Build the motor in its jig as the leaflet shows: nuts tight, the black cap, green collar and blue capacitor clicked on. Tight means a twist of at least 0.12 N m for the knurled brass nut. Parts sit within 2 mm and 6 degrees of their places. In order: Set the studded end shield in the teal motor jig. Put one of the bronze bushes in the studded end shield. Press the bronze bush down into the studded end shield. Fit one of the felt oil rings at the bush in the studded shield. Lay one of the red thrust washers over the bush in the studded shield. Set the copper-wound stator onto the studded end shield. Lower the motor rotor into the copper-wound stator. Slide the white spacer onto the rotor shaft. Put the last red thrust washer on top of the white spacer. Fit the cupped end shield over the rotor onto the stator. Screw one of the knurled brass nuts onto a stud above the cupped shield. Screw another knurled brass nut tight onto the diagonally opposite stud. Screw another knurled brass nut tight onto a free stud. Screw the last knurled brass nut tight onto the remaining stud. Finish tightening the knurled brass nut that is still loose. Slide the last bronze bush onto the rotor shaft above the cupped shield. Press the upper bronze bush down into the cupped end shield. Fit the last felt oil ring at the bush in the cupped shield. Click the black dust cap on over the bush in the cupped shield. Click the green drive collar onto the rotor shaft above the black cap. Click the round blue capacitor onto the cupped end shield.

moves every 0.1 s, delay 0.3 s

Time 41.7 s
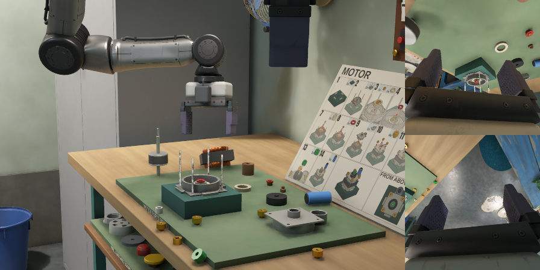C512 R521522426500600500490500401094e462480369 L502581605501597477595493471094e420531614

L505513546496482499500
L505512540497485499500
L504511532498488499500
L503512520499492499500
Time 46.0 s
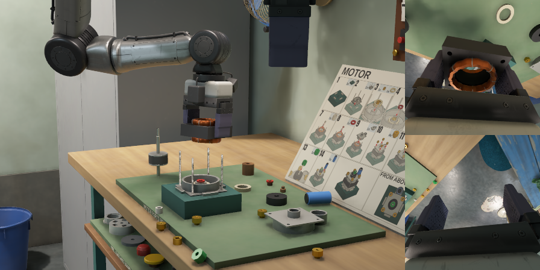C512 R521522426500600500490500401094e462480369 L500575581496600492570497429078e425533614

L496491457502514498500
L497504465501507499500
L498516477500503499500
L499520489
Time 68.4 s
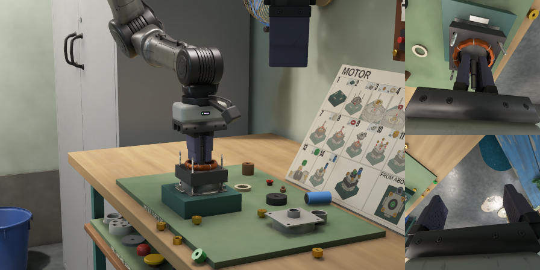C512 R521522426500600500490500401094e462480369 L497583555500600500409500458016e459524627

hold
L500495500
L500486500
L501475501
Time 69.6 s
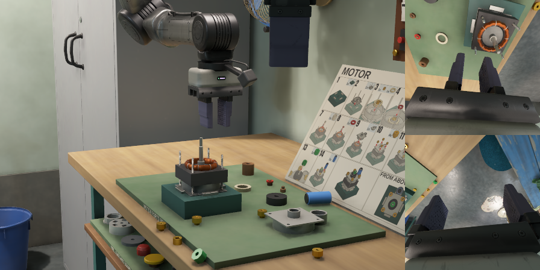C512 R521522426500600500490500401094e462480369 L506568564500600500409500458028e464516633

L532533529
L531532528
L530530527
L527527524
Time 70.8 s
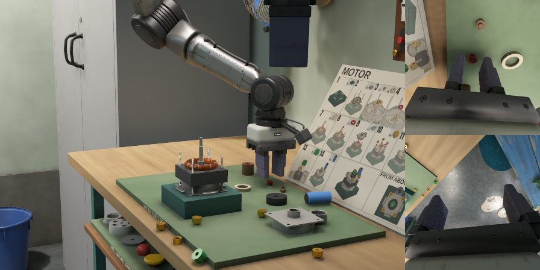C512 R521522426500600500490500401094e462480369 L536601590500600500409500458028e473518627

L499508500
L500509500
L500507501
L500504500
hold
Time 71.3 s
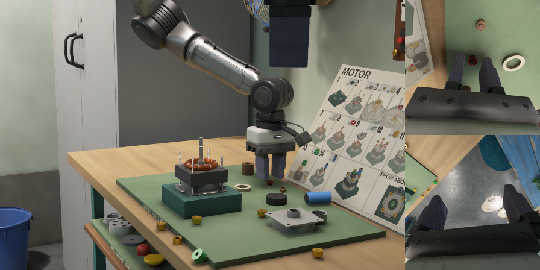C512 R521522426500600500490500401094e462480369 L535602590500600500409500458028e472519627

hold
hold
hold
L500499500
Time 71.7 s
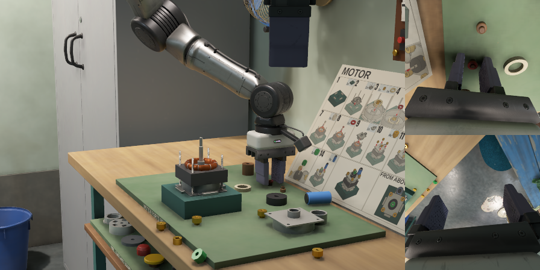C512 R521522426500600500490500401094e462480369 L535604590500600500409500458028e473519626

hold
hold
hold
L500500500500500500485
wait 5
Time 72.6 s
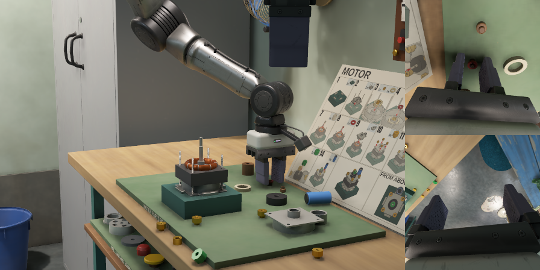C512 R521522426500600500490500401094e462480369 L535604590500600500409500458028e473519626

hold
hold
L499495499500500500496
L498487498
L492478493
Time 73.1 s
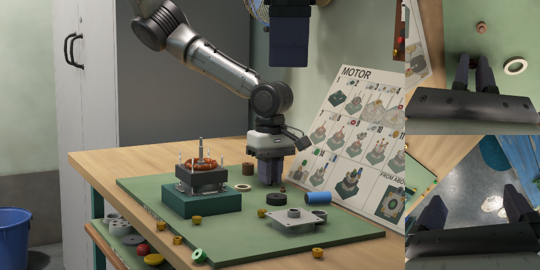C512 R521522426500600500490500401094e462480369 L535604590500600500409500458015e473519626

L483473484
L474470475
L469467471
L467466469
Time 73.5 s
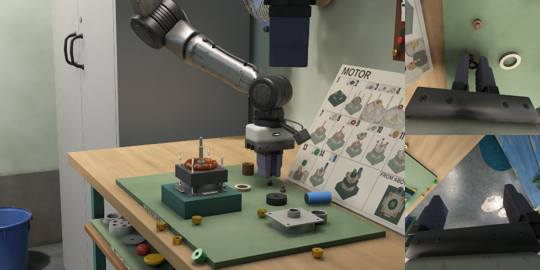C512 R521522426500600500490500401094e462480369 L533597588500600500409500458015e470517630

L467465468
L467466467
L467466468
L467467469
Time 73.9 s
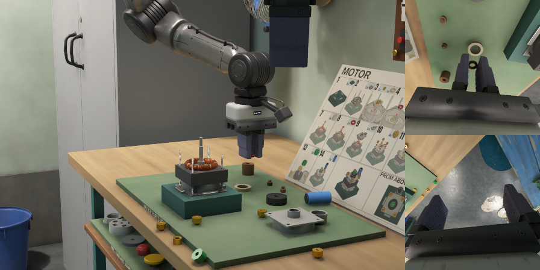C512 R521522426500600500490500401094e462480369 L520583576501600500409501458015e466515634

L469468470
L472478472
L477494477
L484507484
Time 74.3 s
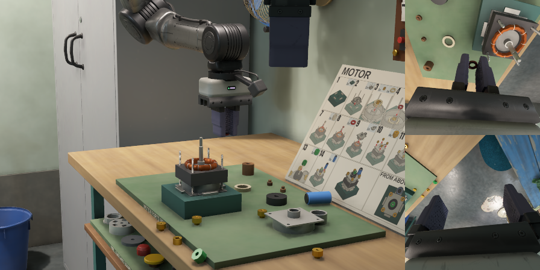C512 R521522426500600500490500401094e462480369 L506569562500600500409500458015e465517632

L492513492
L498513497
L500507500
hold
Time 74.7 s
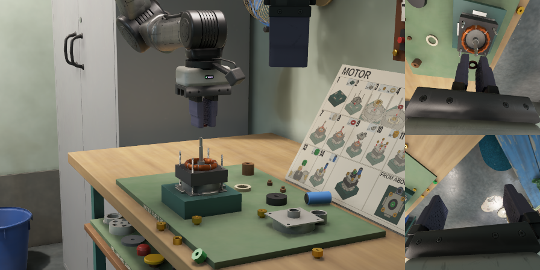C512 R521522426500600500490500401094e462480369 L498566554500600500409500458015e463521628

hold
hold
L500502500
L500504500
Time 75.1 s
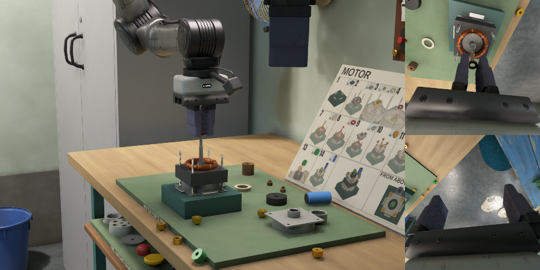C512 R521522426500600500490500401094e462480369 L497570554500600500409500458015e463522628

L500505500
L500505500
L500505500
L500506500
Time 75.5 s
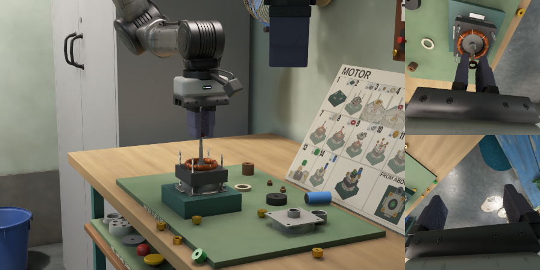C512 R521522426500600500490500401094e462480369 L497571554500600500409500458015e462522628

L500510499
L500514499
L500516500
L500516500
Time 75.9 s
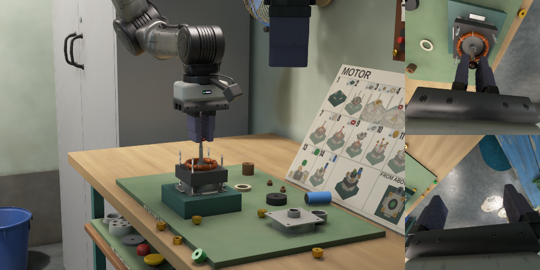C512 R521522426500600500490500401094e462480369 L497574554500600500409500458015e462523627

L500513500
L500510500
L500508500
L500506500
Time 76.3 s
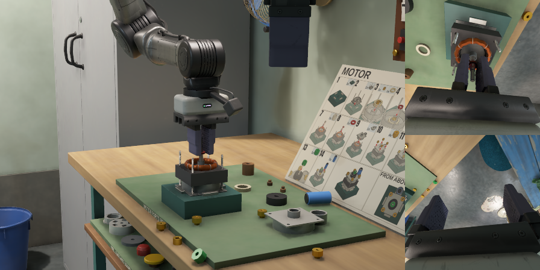C512 R521522426500600500490500401094e462480369 L497580553500600500409500458015e461524626

hold
hold
hold
L500500500500500500520
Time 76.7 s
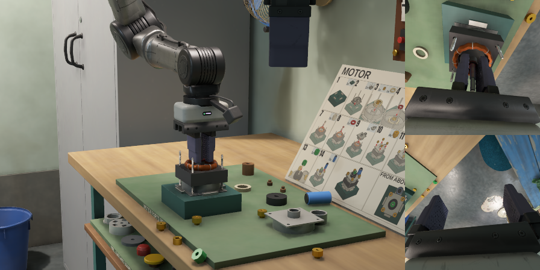C512 R521522426500600500490500401094e462480369 L497583553500600500409500458015e460524625

hold
hold
hold
hold
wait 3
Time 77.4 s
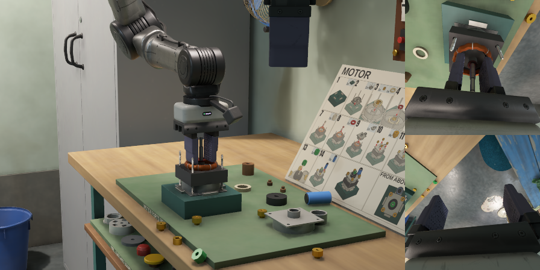C512 R521522426500600500490500401094e462480369 L497583553500600500409500458035e460524625

L500495500
L500487500
L500476500
L501466500
L508463495
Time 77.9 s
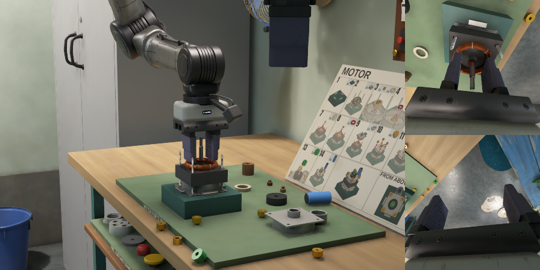C512 R521522426500600500490500401094e462480369 L497580553500600500409500458035e461524626

L520468487
L530484479
L536507475
L536523474
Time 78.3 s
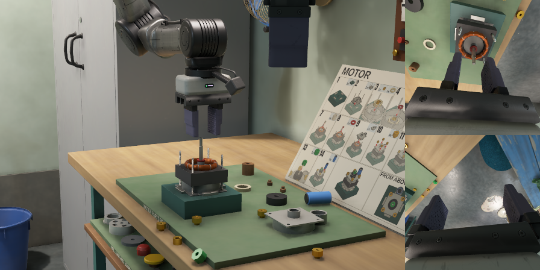C512 R521522426500600500490500401094e462480369 L501566551500600500409500458035e466523625

L536529474
L536530475
L536530475
L535530476
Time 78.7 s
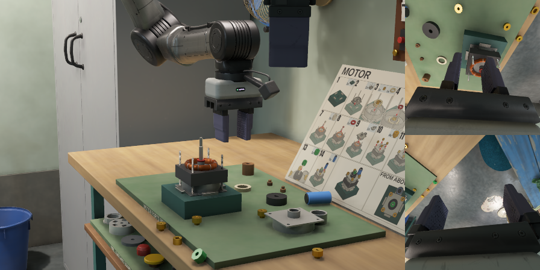C512 R521522426500600500490500401094e462480369 L514571542500600500409500458035e474527615

L534528477
L530526480
L525522483
L518519488
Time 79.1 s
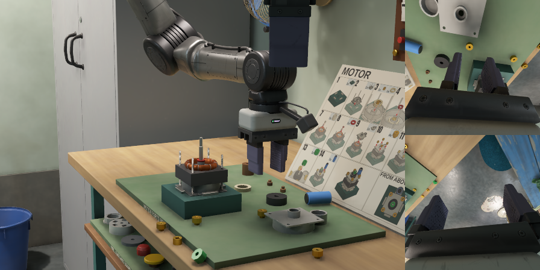C512 R521522426500600500490500401094e462480369 L531585530499600500409500458035e484531596

L510517493
L505513497
hold
hold
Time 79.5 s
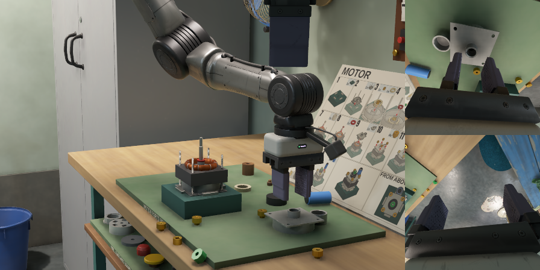C512 R521522426500600500490500401094e462480369 L539593525500600500409500458035e488531588

hold
hold
L499506500
L500512500
L500513500
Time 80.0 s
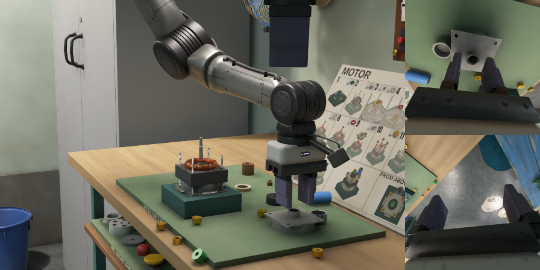C512 R521522426500600500490500401094e462480369 L540595524500600500409500458035e488531586

L500510500
L500506500
hold
hold
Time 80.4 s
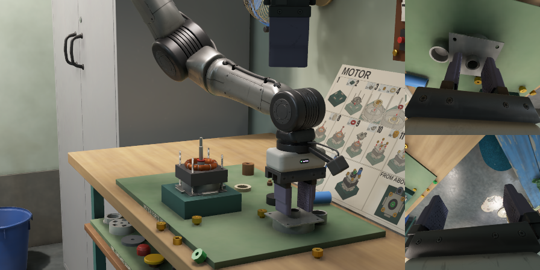C512 R521522426500600500490500401094e462480369 L539599525500600500409500458035e488532584

hold
L500500500500500500478
hold
hold
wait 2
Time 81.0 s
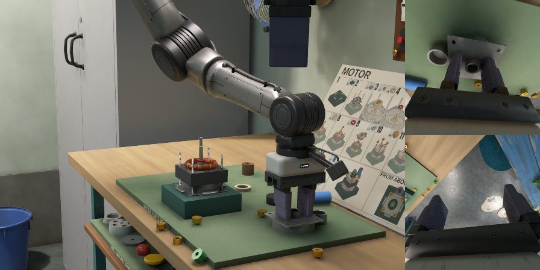C512 R521522426500600500490500401094e462480369 L539601525500600500409500458035e488532584

hold
L500495500
L500486500
L499475501
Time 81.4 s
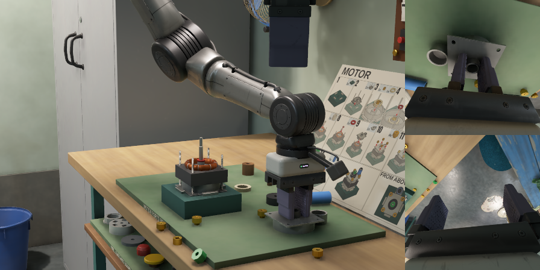C512 R521522426500600500490500401094e462480369 L539601525500600500409500458022e488532584

L496464504
L489457509
L480455514
L471459519
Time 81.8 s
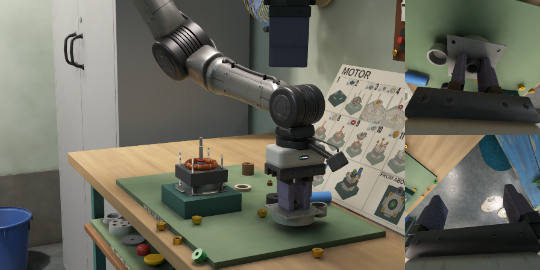C512 R521522426500600500490500401094e462480369 L539593525500600500409500458022e488531588

L465466524
L461472527
L459474528
L459475528
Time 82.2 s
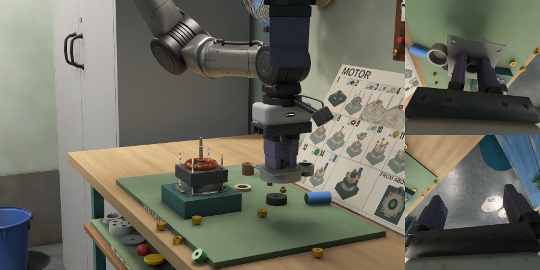C512 R521522426500600500490500401094e462480369 L532577530501600500409500458022e485529598

L459476528
L459480528
L460486527
L468500522
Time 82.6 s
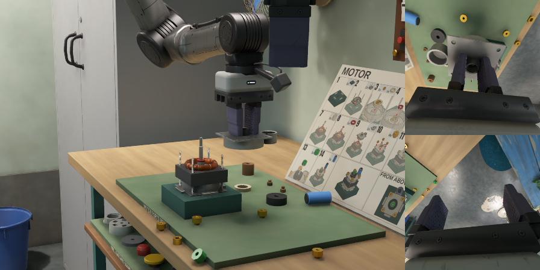C512 R521522426500600500490500401094e462480369 L515565541501600500409500458022e476527613

L481517513
L492524504
L498522501
L500514500
